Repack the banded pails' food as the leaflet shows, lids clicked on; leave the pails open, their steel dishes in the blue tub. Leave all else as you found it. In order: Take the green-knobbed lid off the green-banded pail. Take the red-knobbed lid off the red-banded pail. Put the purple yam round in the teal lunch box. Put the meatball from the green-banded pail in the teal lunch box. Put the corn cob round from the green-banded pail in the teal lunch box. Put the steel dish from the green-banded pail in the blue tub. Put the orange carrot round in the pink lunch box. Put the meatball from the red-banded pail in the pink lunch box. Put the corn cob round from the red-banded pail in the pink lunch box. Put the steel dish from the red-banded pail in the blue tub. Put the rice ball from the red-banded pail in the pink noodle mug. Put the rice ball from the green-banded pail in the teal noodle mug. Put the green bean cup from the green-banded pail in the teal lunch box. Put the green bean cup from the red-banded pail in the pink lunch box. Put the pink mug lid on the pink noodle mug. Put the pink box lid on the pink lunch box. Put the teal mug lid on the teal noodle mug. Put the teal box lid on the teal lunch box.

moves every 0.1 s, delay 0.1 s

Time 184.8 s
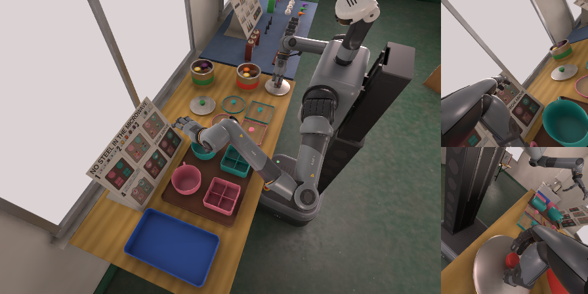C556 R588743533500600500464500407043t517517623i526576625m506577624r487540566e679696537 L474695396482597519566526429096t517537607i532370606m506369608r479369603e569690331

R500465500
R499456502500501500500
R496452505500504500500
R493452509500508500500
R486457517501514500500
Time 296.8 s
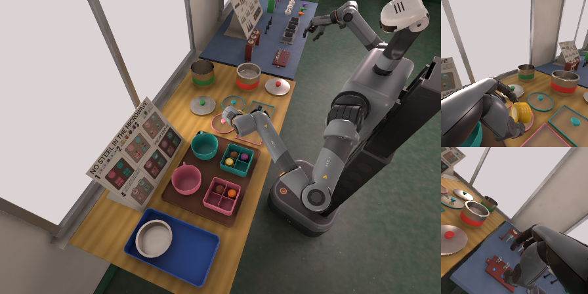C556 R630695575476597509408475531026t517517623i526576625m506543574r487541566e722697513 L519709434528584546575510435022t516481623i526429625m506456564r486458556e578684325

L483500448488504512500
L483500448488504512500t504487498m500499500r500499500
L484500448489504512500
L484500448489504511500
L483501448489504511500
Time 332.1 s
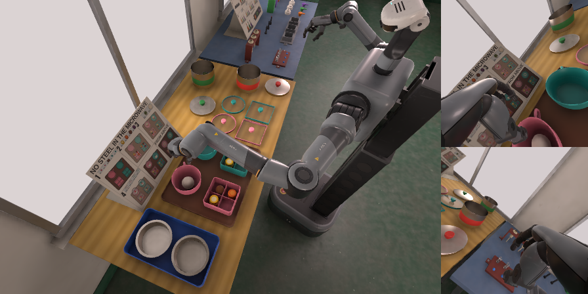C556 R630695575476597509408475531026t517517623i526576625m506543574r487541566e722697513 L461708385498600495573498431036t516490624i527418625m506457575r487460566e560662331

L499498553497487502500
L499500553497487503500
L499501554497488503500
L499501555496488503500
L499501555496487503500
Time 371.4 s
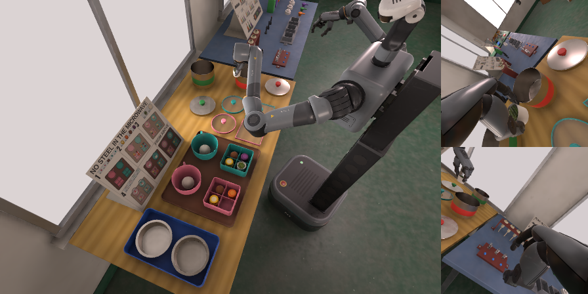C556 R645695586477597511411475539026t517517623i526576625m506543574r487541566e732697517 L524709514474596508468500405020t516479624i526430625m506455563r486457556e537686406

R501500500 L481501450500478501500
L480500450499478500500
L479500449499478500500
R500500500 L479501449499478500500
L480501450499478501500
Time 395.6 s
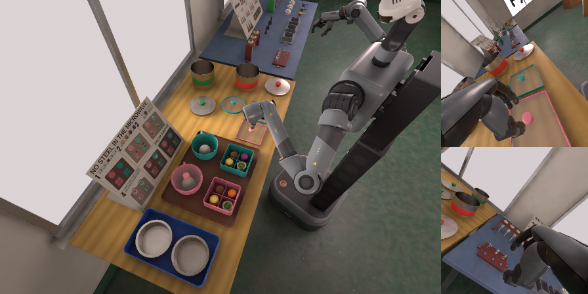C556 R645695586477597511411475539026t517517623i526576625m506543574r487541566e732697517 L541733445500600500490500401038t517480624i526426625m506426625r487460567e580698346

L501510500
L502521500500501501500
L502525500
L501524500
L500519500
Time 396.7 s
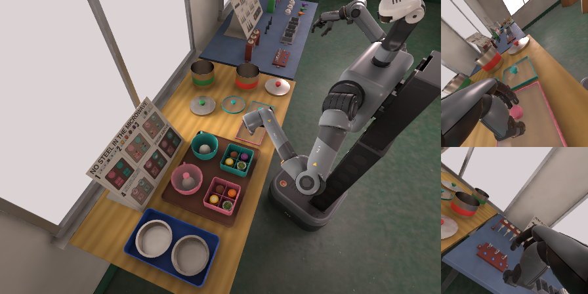C556 R645695586477597511411475539026t517517623i526576625m506543574r487541566e732697517 L542746446500600500489500401037t517480624i526426625m506426625r487460567e583700347

Li499506500m500505500
Lt500496500i499506500m500505500
Lt500496500i499506500m500505500
Lt500496500i499507500m500505500
Lt500501500i500502499m500505500
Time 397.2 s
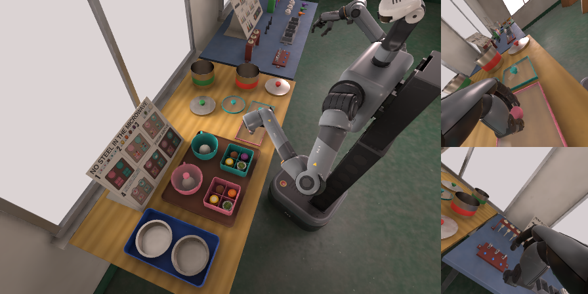C556 R645695586477597511411475539026t517517623i526576625m506543574r487541566e732697517 L542746446500600500489500401023t517474624i525435625m506434625r487460567e583700347

L500501500i500501499m500505500
Lm500505500
Lt501492499i500505499m500501499
Lt501483496i499509498m500504497r500500497
Lt502479494i499511497m500507496
Lr500500497
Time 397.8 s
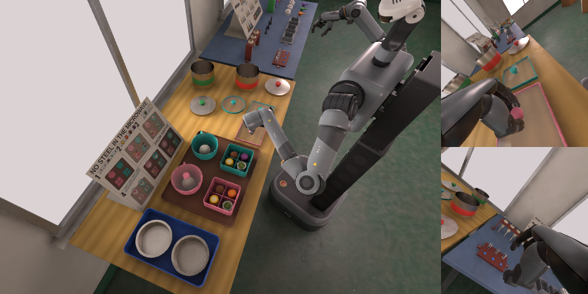C556 R645695586477597511411475539026t517517623i526576625m506543574r487541566e732697517 L542746446499600500489500401020t517474624i525437625m506438624r487460566e583700347

L500500500t502481495i499511497r500500497
Lr500500497
Lm500508497r500500497
Lt503480494i499512496r500500497
L500493500
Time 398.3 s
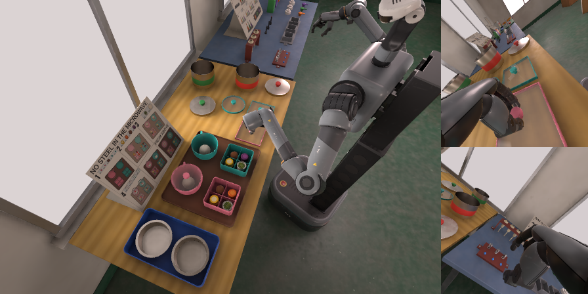C556 R645695586477597511411475539026t517517623i526576625m506543574r487541566e732697517 L542746445500600500489500401019t516473623i525437625m506438624r487460561e583700347

L500481500t503479494r500499497
L499468499500499500500m500509496
L497457496500498500500t503478493i499513496
L491454488500495500500t503477493r500499499
L483458478500491500500t503476492i499514495m500510496
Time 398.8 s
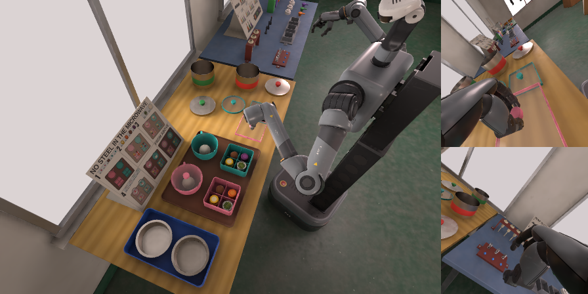C556 R645695587477597511411475539026t517517623i526576625m506543574r487541566e732697517 L541733445499600500491500400019t516473623i525437625m506438624r487459557e581697345

L475469469500487499500r500499499e511499494
L470482463500484499500
L468491459500483500500
L469496457500482500500
L473499457499481500500
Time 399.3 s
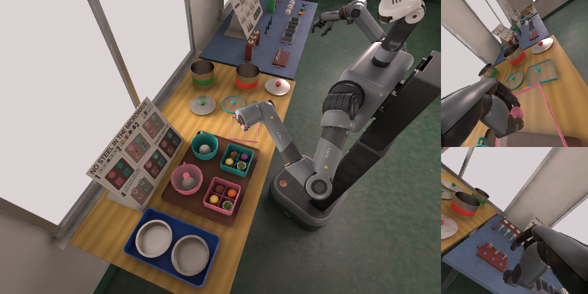C556 R645695586477597511411475539026t517517623i526576625m506543574r487541566e732697517 L528718428499600501516501401018t516473623i525437625m506439624r486458556e588696342

L476500457499481500500
L479500458499481500500
L482499459500481500500
L483499459500481500500
L485499459499481500500
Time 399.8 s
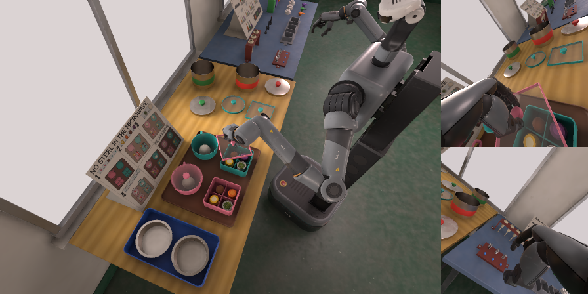C556 R645695586477597511411475539026t517517623i526576625m506543574r487541566e732697517 L515718404499600500550501413018t516473623i525437625m506439624r486458556e598697340

L486499459499481500500
L487499460500482500500
L488499460500482500500
L488498461499481500500
L488499461499481500500
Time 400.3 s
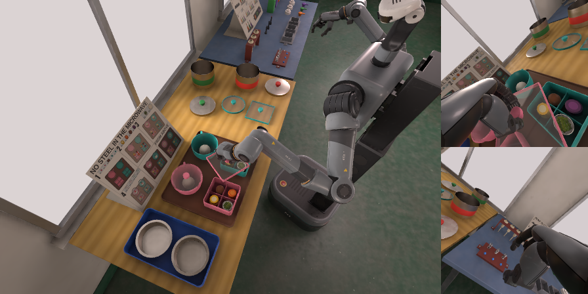C556 R645695586477597511411475539026t517517623i526576625m506543574r487541566e732697517 L508717384500600500575500434018t516473623i525437625m506439624r486458556e605697339

L489499460500482501500
L489499460500482500500
L489499460499481500500
L489500463499482500500
L490501466500484500500
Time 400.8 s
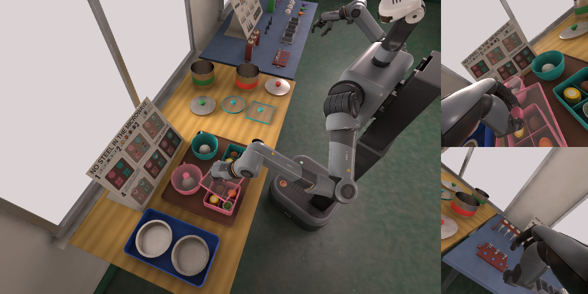C556 R645695586477597511411475539026t517517623i526576625m506543574r487541566e732697517 L501716359500600500595500468018t516473623i525437625m506439624r486458556e607697339

L492506474499487500500
L495513483499492500500
L498515492500496501500
L499510497
L500504500
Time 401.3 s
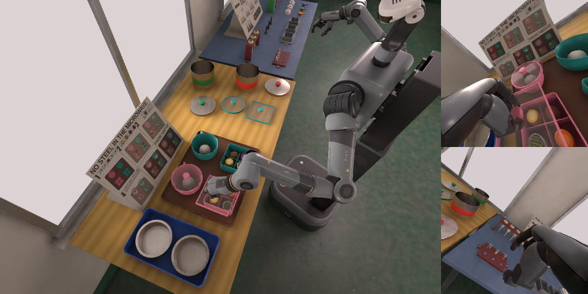C556 R645695586477597511411475539026t517517623i526576625m506543574r487541566e732697517 L497721347500600500599500488018t516473623i525437625m506439624r486458556e607699340

L500501501499500500500
hold
hold
hold
L503504506502500498500
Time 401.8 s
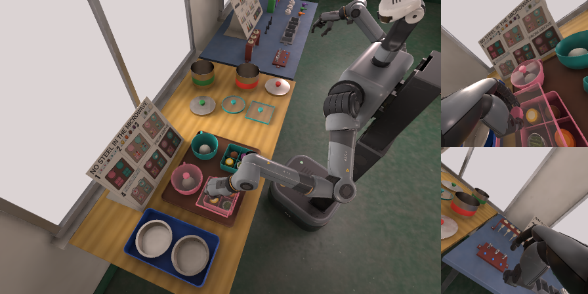C556 R645695586477597511411475539026t517517623i526576625m506543574r487541566e732697517 L497722347499600499599501489018t516473623i525437625m506439624r486458556e607699341

L506508512504500496500
L506512513504500495500
L505514510504499495500
L503514505503499496500
L501512502502500497500
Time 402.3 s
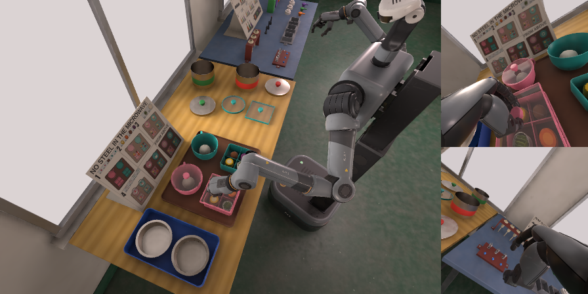C556 R645695587477597511411475539026t517517623i526576625m506543574r487541566e732697517 L500728352507600505599494489018t516473623i525437625m506439624r486458556e607701342

L503507501
L506503502499500500500
L507503503498500503500
L506505502498500505500
L505506501498500506500
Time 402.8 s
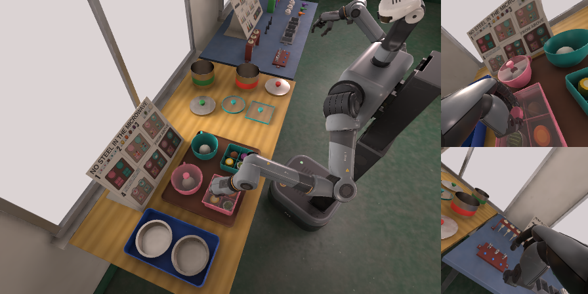C556 R645695586477597511411475539026t517517623i526576625m506543574r487541566e732697517 L502731353507600505599494489018t516473623i525437625m506438624r486458556e610702343

L503506501498500506500
L502504501498500504500
hold
Lt504477493i499515495m500509496
hold
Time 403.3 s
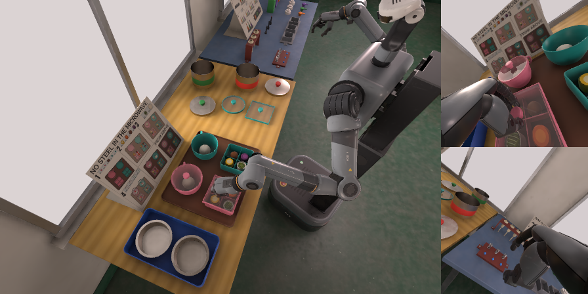C556 R645695586477597511411475539026t517517623i526576625m506543574r487541566e732697517 L503733354498600502599502489018t516473623i525437625m506438624r486458556e615704345

hold
L500503500
L500505500
L500508500
L500510500
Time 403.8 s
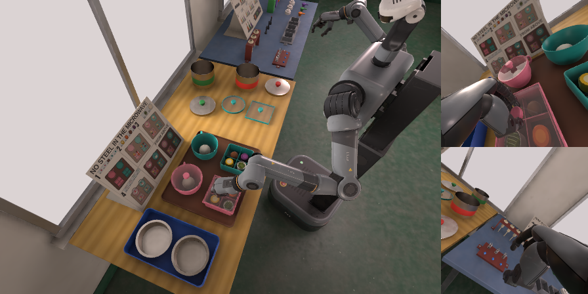C556 R645695587477597511411475539026t517517623i526576625m506543574r487541566e732697517 L503734354498600501599502489018t517473623i525437625m506439624r486458556e615704345

L500513500
L500515499
Lt502477493i499514496m500510496
R498499499 L500514500501500498500
hold
hold
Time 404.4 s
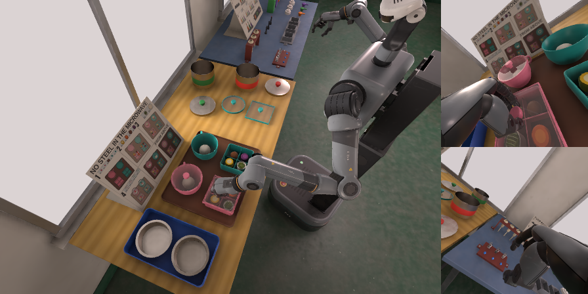C556 R646695587477597511411475539026t517517623i526576625m506543574r487541566e732697517 L503734354497600501599503489018t516473623i525437625m506439624r486458556e615705346

L500510500
L500506500
L500503500
L500499500
L500498500
L501497499
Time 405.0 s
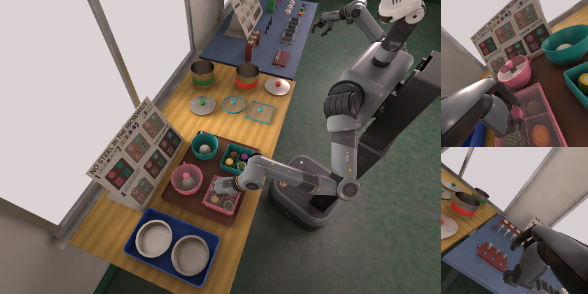C556 R645695586477597511411475539026t517517623i526576625m506543574r487541566e732697517 L503734354499600502599501489018t516473623i525437625m506438624r486458556e615704345

R500500500 L501496500
L500497500
hold
hold
hold
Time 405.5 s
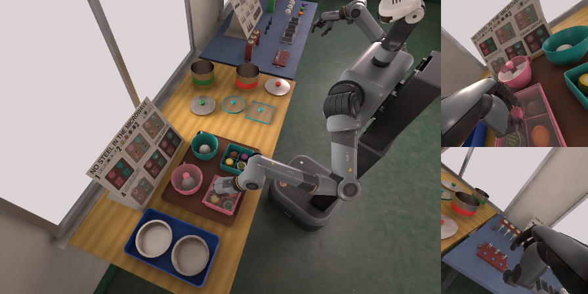C556 R645695586477597511411475539026t517517623i526576625m506543574r487541566e732697517 L503733353499600502599501489018t516473623i525437625m506438624r486458556e615704345

L500501500t502482495i499510497m500508497
L500502500t501494499i500503499m500503499
Lt500501500i500499500m500499500
Lt500501500i500499500
Lt500501500i500498500m500498500
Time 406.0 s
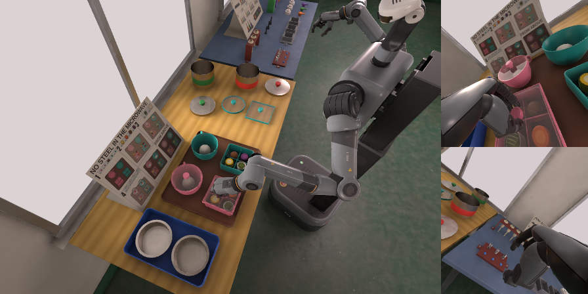C556 R645695586477597511411475539026t517517623i526576625m506543574r487541566e732697517 L503734353499600502599502489022t516475624i525436625m506437625r486458556e615704345

L500497501t500502500i500498500m500498500
L500486501t500505500i501493500m500493500r500501502
L500474503t501508500i501490500m500490500r500501505
L499469516500501500500t501505500i501493499m500492500r500501505
L497470530t501501500r500501505
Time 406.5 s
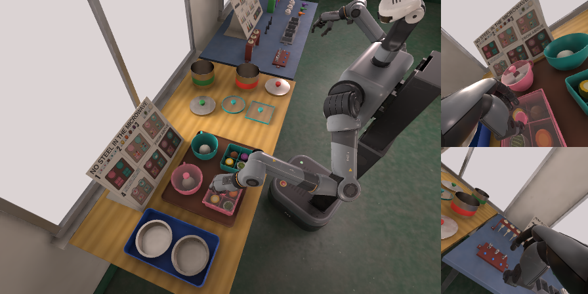C556 R645695586477597511411475539026t517517623i526576625m506543574r487541566e732697517 L503726355499600502599502489036t516481624i526427625m506429625r487459559e614703344

L495481542500502499500r500501505
L493493550500503499500r500501505
R500500500 L493499554500503500500
L494500554500503500500
R500500500 L495499553500503500500
